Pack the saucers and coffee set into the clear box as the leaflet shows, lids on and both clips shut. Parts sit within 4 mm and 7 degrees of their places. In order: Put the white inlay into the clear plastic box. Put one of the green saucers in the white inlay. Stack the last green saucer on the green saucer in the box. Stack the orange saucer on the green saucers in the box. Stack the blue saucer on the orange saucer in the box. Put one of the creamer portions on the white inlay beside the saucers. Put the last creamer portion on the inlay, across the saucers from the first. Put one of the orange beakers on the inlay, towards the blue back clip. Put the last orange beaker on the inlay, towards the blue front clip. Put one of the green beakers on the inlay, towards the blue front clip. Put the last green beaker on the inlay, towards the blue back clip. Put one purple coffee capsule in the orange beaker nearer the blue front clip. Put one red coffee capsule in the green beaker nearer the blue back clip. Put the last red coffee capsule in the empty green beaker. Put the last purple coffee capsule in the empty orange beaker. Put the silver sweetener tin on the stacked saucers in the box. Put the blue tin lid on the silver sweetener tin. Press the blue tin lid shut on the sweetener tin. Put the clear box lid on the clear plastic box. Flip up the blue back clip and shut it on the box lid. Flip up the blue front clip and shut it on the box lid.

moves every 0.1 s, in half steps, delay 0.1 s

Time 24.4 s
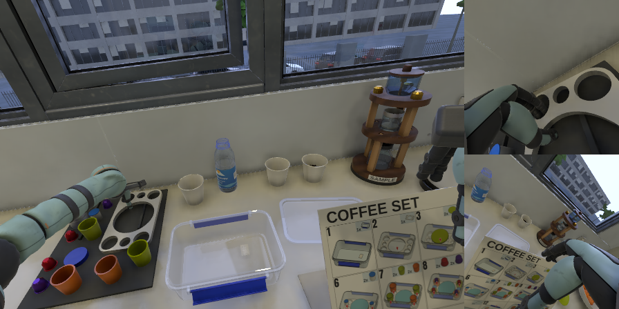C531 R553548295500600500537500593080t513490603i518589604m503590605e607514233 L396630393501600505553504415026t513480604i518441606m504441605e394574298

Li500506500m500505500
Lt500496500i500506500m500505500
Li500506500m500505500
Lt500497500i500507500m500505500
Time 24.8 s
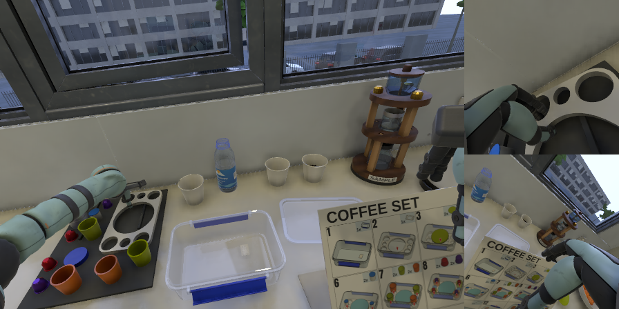C531 R553548295500600500537500593080t513490603i518589604m503590605e607514233 L396630393501600505553504415014t513475604i518449606m504447606e394574298

Lt500501500m500500499
Lt500495499i500504498m500501499
Lt501489497i500506497m500502499
Lt501486496i499506497m500504499
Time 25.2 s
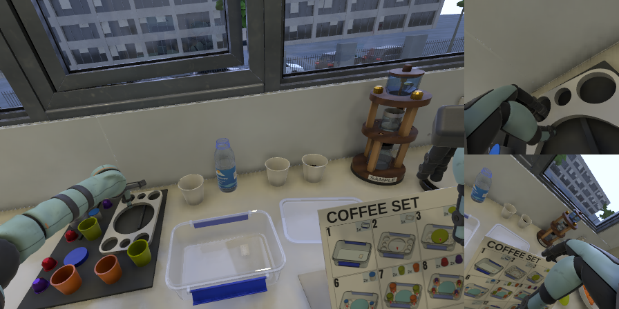C531 R553548295500600500537500593080t513490603i518589604m503590605e607514233 L396630393501600505553504415012t513475605i518452605m504448605e394574298

L500482498t501490497i499505498m500503499
L500458498
L502436498
L502424498502504502500
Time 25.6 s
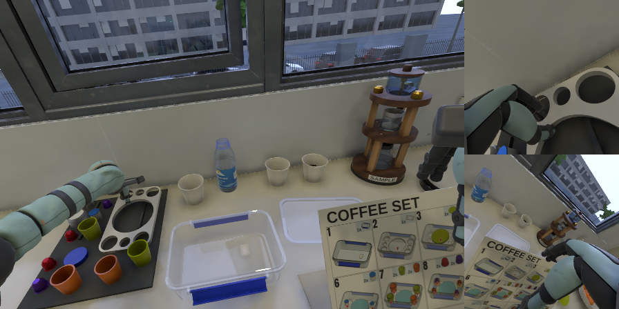C531 R553548295500600500537500593080t513490603i518589604m503590605e607514232 L396622393501600505553504415012t513475604i517452605m504449605e392570298

L502414496500512502500t501489497i500506498
L506402494498524500500t501487496i500507498
L522404487496532500500t501486495i500507497
L545424476496534502500
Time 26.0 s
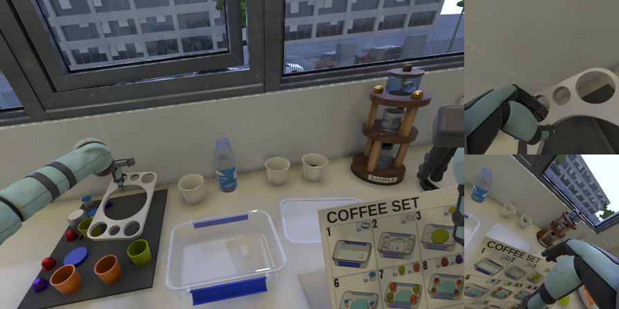C531 R553548295500600500537500593080t513490603i518589604m503590605e607514233 L398603393500600504539504408012t513475604i517452605m504449605e389562296

L567448466496534502500m500503499
L580470457496536502500
L588484455496536500500
L596492452494534500500
